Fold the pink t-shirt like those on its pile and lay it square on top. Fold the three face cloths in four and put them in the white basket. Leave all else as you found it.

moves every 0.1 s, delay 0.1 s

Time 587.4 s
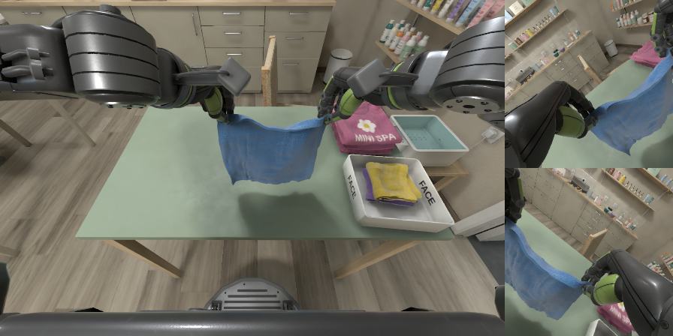C551 R534560326484596523482474595000t515543623i521558626m504556625r488551622l472553610e616549277 L483560327516596523477526406001t518458623i520441625m504443624r488447622l473445609e393525292 E500552

R501512496 L497513497
R501515498 L497515498
R501517500 L498517500
R501517506 L499517505499500500500
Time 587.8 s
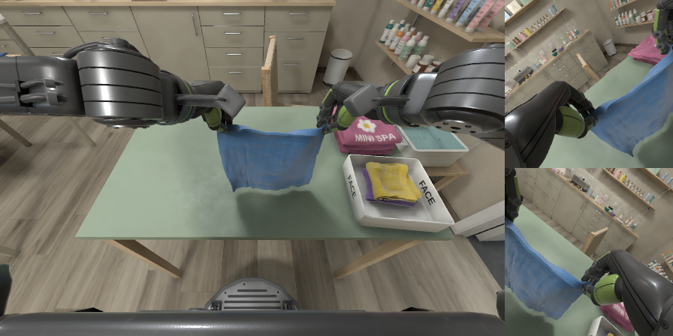C551 R535566325484596523482474595000t515543623i521558626m504556625r488551622l472553610e618552274 L482566327517596522476526406001t518458623i520441625m504443624r488447622l473445609e391528292 E500552

R501516513 L499517511
R500515518499500500500 L499516517
R500515521e497505503 L499515521e501509503
R500515522 L500515522
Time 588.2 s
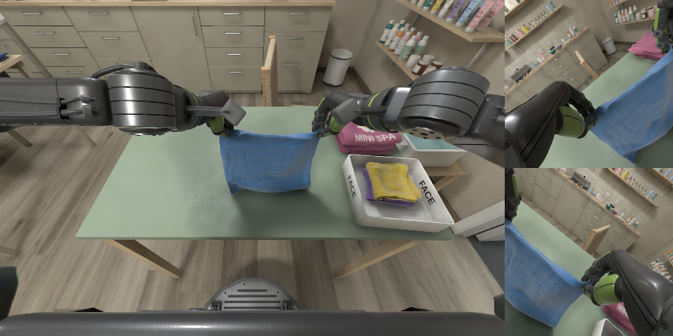C551 R535574332484596522482475595000t515543623i521558626m504556625r488551622l472553610e618556274 L482574333516596521476525406001t518458623i520441625m504443624r488447622l473445609e391534293 E500552

R500514521500500500500 L500514521500500500500
R500515519 L500515520499500500500
R500516518499500500500 L500515519
R500516517 L500515517
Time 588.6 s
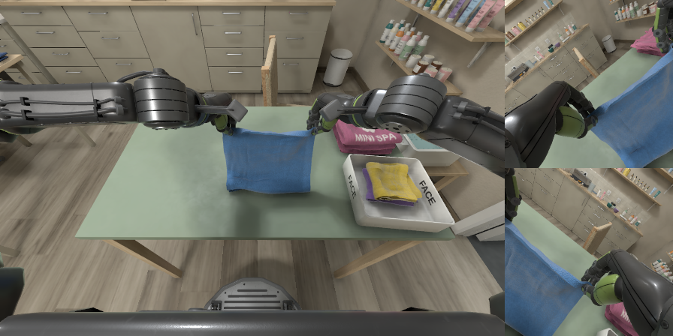C551 R535581341484596521482476595000t515543623i521558626m504556625r488551622l472553610e616558276 L482581342516597520476523406001t518458623i520441625m504443624r488447622l473445609e392538295 E500552

R500515517500500499500 L500516517500500500500
R500515517 L500516518499500500500
R500515518500500500500 L499516518e506506505
R500516518499500500500 L500515517
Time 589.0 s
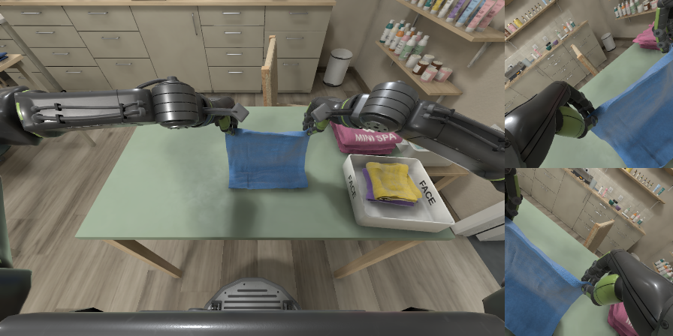C551 R536588349485597520481477596000t515543623i521557626m504556625r488551622l472553610e614562278 L483588351516597519476522405001t518458623i520441625m504443624r488447622l473445609e394542298 E500552

R500516517 L500515517500501500500
R500515517 L500516517
R500515517500500500500 L500515518499500500500
R500515518 L500515518
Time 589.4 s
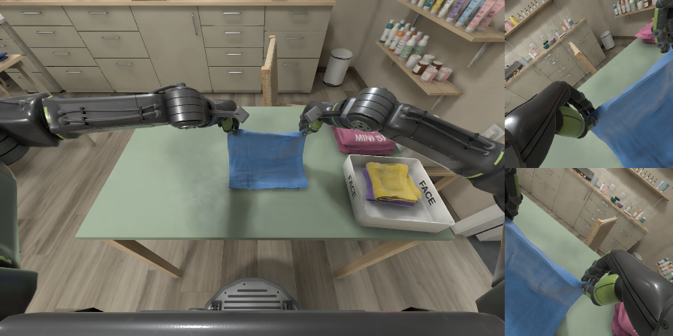C551 R536596357485597519481479596000t515543623i521557626m504556625r488551622l472553610e611565281 L483596359516597518475521405001t518458623i520441625m504443624r488447622l473445609e397546299 E500552

R500515518500500500500 L500515518
R500515518 L500515518
R500515518 L500515518
R500515517 L499515518e510505506
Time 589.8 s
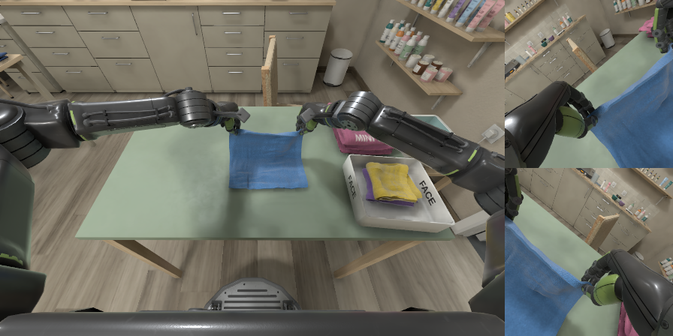C551 R536602365485597518481479596000t515543623i521557626m504556625r488551622l472553610e608569284 L483602366516597517475520405001t518458623i520441625m504443624r488447622l473445609e400550302 E500552

R500515517e491503508 L500515518
R500514518 L500514518
R500513518 L500515518
R500514517 L499514517
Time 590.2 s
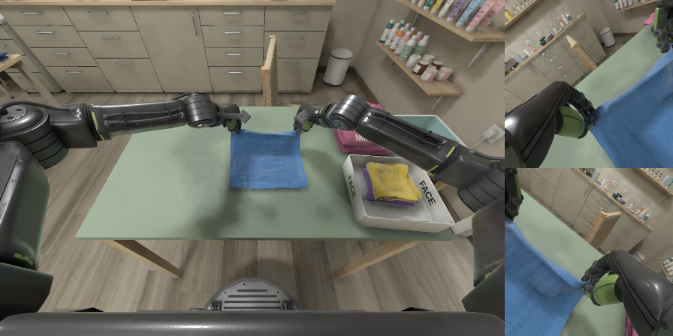C551 R536610374485597518481479596000t515543623i521557626m504556625r488551622l472553610e604571287 L483610375516597517475520405001t518458623i520441625m504443624r488447622l473445609e405553304 E500552

R500512515 L500512515
R500510513 L500509513
R500508510 L500508510
R500505507 L499506508
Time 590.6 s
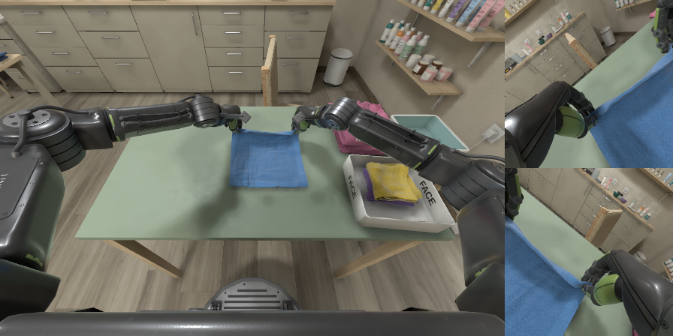C551 R536615381485597518481479596000t515543623i521557626m504556625r488551622l472553610e600573290 L484615382515597517476520405001t518458623i520441625m504443624r488447622l473445609e409556306 E500552

R499503505 L500503505
L500501502
R499500500
hold
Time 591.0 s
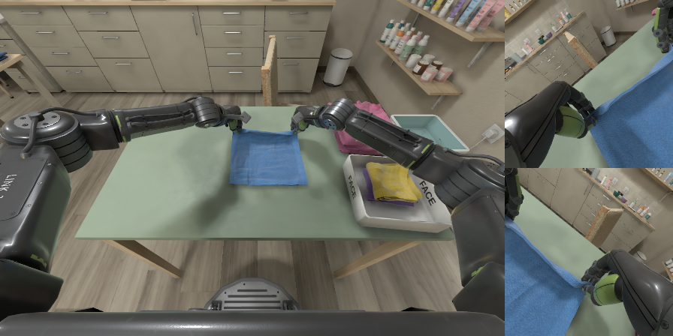C551 R536617383485597518481479596000t515543623i521557626m504556625r488551622l472553610e598574291 L484617384515597517476520405001t518458623i520441625m504443624r488447622l473445609e411558307 E500552

hold
R500498499
R500496497 L499497497
R500493494 L499494495
R500489490500500499500 L499489491
R500486486 L499486486
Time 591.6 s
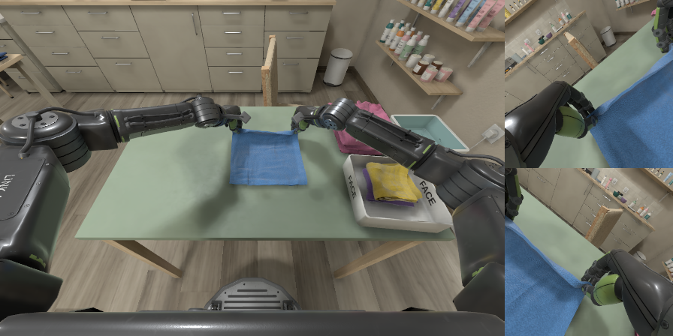C551 R536616382485597518481479596000t515543623i521557626m504556625r488551622l472553610e598574290 L484616384516597517476521405001t518458623i520441625m504443624r488447622l473445609e410557306 E500552

R500484482 L500484481
R500484479 L499484479
R500485478 L500486477e491491496
R500487476499500499500 L500487476e490491495
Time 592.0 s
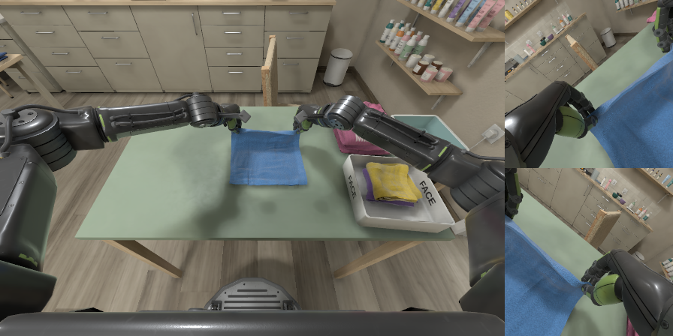C551 R536610375485597519481479596000t515543623i521557626m504556625r488551622l472553610e603572288 L483610377516597517476521405001t518458623i520441625m504443624r488447622l473445609e405555304 E500552

R500489475 L500489474e490493495
R499492474e512495490 L499492473
R499496473 L499496473
R500499473 L500499474
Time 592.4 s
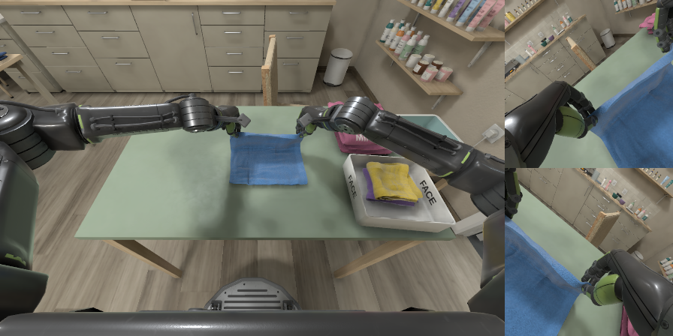C551 R537606366486597518481480596000t515543623i521557626m504556625r488551622l472553610e608569283 L483606367516597518476521405001t518458623i520441625m504443624r488447622l473445609e400551302 E500552

R500505473 L500506473
R500507474 L500508474
R501510475 L500510475
R500512476499499500500 L500512476
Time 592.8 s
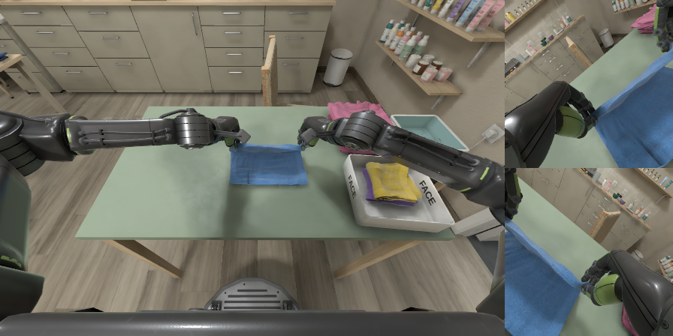C551 R536607355486597518481479596000t515543623i521557626m504556625r488551622l472553610e612570278 L483607356516597518476521405001t518458623i520441625m504443624r488447622l473445609e397553300 E500552

R500513477 L500513477499500501500
R500515478499500500500 L500515478498500501500e500507499
R500516480498500500500 L500516480e500507499
R499515483 L500516482498500500500
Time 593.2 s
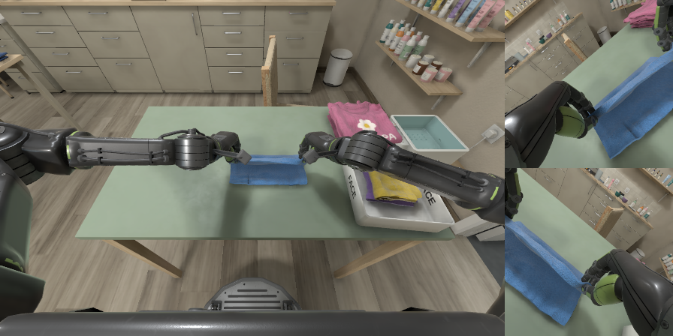C551 R537614344486598517481481596000t515543623i521557626m504556625r488551622l472553610e615572272 L483614345515598516476520405001t518458623i520441625m504443624r488447622l473445609e396557299 E500552

R499513486499500499500 L499513486
R499509489499500499500 L499510490
R499505493 L499506494499500500500
R500502497
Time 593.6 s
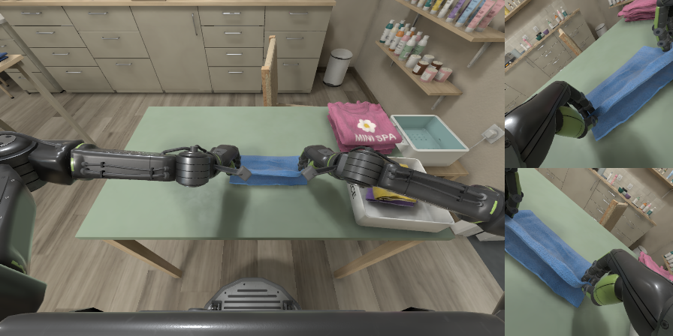C551 R537619338487598515481482597000t515543623i521557626m504556625r488551622l472553610e616574270 L483620339515598515476518405001t518458623i520442625m504443624r488447622l473445609e395561298 E500552

R500500499
L500499499
hold
hold
R499502499499500500500 L499502498500501501500
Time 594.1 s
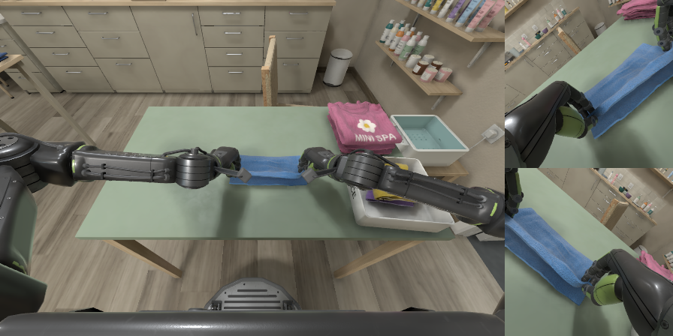C551 R537621337487598515481483597000t515543623i521557626m504556625r488551622l472553610e616575269 L483621338515598514476517405001t518458623i520442625m504443624r488447622l473445609e395562298 E500552

R499505499498499500500 L500505498499501501500
R499507499498499500500 L500506498498500500500
R499506500498500499500 L500505498498500500500
R499503500 L499503498
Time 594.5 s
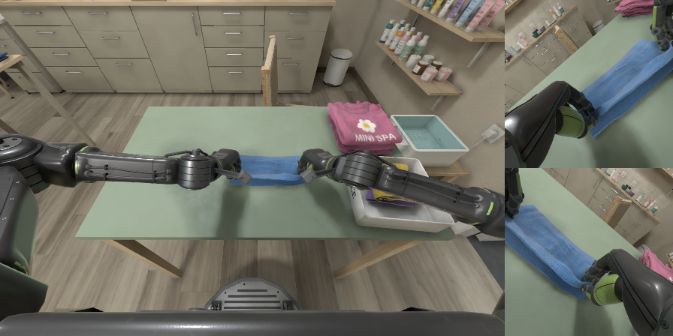C551 R536623337487598512480485597000t515543623i521557626m504556625r488551622l472553610e616575270 L483623338514598512475515404001t518458623i520442625m504443624r488447622l473445609e396562298 E500552

R500500499 Li500514495
hold
L500498499
hold
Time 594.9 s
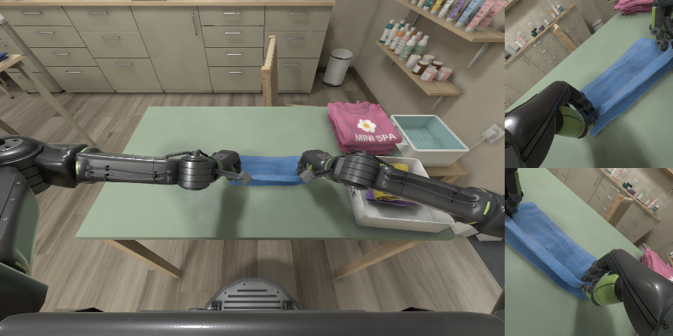C551 R536624337487599511480486597000t515543623i521557626m504556625r488551622l472553610e615576270 L483624338514598511475515404001t518458623i521442625m504443624r488447622l473445609e396563298 E500552

Rt503518492i499487495m500495498r500501500l500501500 Lt499482492i499512495m500503498r500499500l499499500
Rt501504497i499496498m500502499r499508501l500506500 Lt498495497i500504498m500498500r500493500l499493500
Rt500489501i500507500m500509501r500511500l500512500 Lt497510501i500494500m500491501r500489500l498489500
Rt500483502i500510500m500511501r500514500l500515500 Lt497516501i500491500m500490501r500492499l500490500
Rt501482502i500511500m500510501r500511499 Lt497517502i500490501m500490501r500491500l500492500
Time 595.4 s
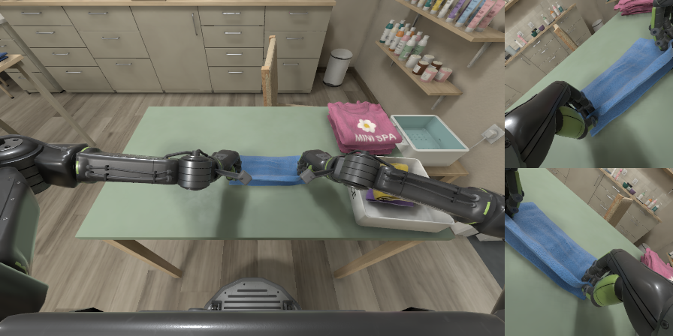C551 R536624337487599511480486597002t514541622i521558625m504559624r487557622l472559610e615576270 L483624338514598511475515404005t518460623i521440625m504440625r488441622l472439609e396563298 E500552

R499499500t500490501i500506500m500505500r500507500 Lt499510501i500494500m500495500r500494500l501494500
Rt500497500 Lt500503500i500499500m500499500
hold
R500499498
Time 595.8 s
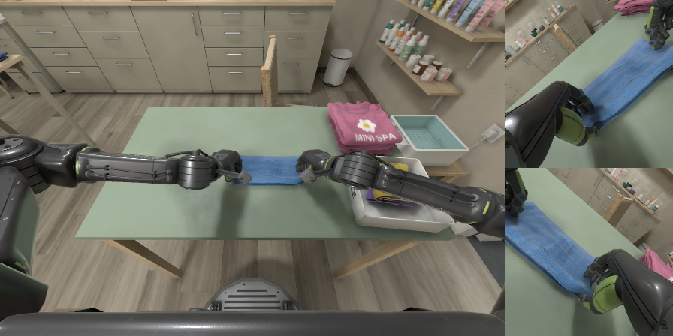C551 R536624337487599511480486597028t515525624i521568625m504568625r487568622l472570610e615576270 L483624338514598511475515404028t515475624i521432625m504432625r488432622l472430609e396563298 E500552

R500499497 L499499497
R500499496 L499500496
R500499496 L499500496
R501499497 L499500497
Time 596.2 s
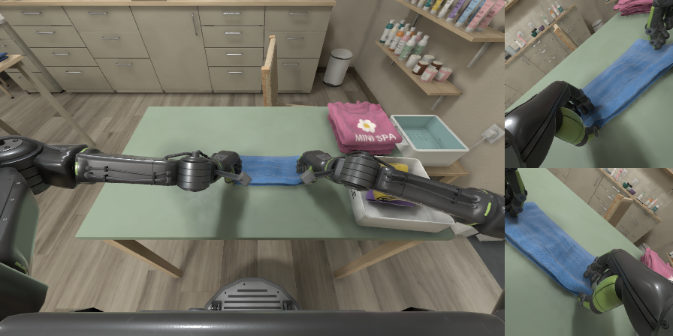C551 R536624336487599511480486597027t515525624i521568625m504568625r487568622l472570610e616576270 L483624337514598511475515404027t515474624i521432625m504432625r488432622l472430609e395563298 E500552

R501499497 L498499497
R500499497 L498499496
R500499496 L499500496
hold
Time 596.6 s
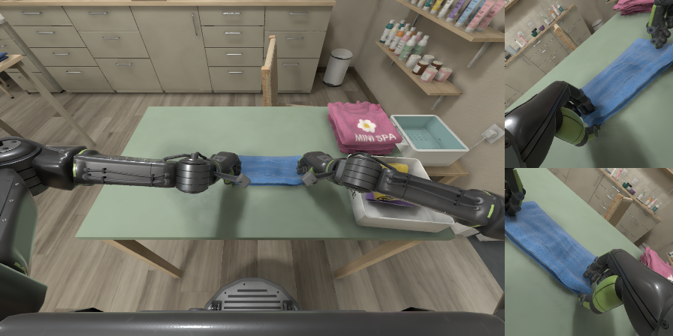C551 R537624335487599511480486597028t515525624i521568625m504568625r487568622l472570610e616575269 L483624336514598511475515404027t515474624i521432625m504432625r488432622l472430609e395563297 E500552

L500499498
R499500499
hold
hold
